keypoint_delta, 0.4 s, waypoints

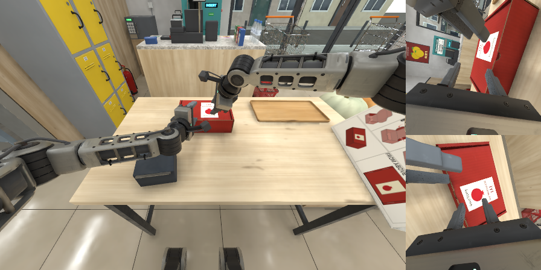R 45 305 465, -26 83 49, 11 -48 87, 39. L -34 314 442, 27 20 94, 0 98 -21, 58. Base. Head 0 45. Camera 437, 0 71 71, 100 0 0

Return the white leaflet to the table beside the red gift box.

R601430472468485507517498507 L412453461498522496497479506 B500500500
